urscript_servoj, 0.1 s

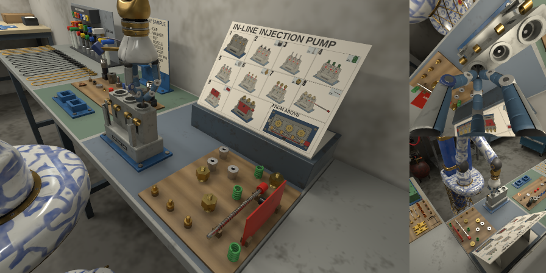R joints -15 6 -8 120 1 54 -13, 411 43 994, 0 0 -100, 94 33 0, 4, tips 0 -10 146, 9 6 146, -9 5 146. Torso joints 512. Base. Camera 110 -453 1237, 63 56 -54, 69 -72 7
servoj([-0.2594, 0.0975, -0.1433, 2.0960, 0.0115, 0.9464, -0.2251])
rq_move(247)
set_thumb([0.000, -0.010, 0.146])
set_index([0.009, 0.006, 0.146])
set_middle([-0.009, 0.005, 0.146])
set_torso([0.512])
set_base([0.000, 0.000, 0.0000])

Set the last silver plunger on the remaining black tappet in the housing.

servoj([-0.2581, 0.1138, -0.1420, 2.1148, 0.0143, 0.9084, -0.2269])
rq_move(255)
set_thumb([0.000, -0.004, 0.144])
set_index([0.001, 0.001, 0.142])
set_middle([-0.002, 0.000, 0.142])
set_base([0.000, 0.000, 0.0004])
